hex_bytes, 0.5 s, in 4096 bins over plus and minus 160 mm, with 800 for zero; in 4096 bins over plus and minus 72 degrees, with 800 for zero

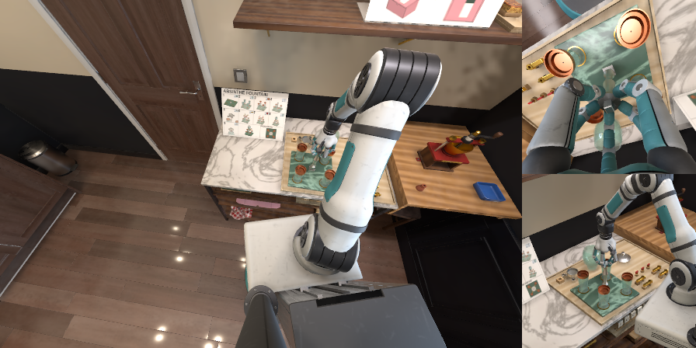R 307 728 559, 0 100 -1, -6 1 100, 30, tips 0 -23 144, 22 -7 144, 13 19 144, -13 18 144, -21 -7 144. Base. Camera 1792, 0 86 50, 100 0 0

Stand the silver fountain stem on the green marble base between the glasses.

7F97FB89F800800800E81800800800800800800800800800800800800800800800800800800
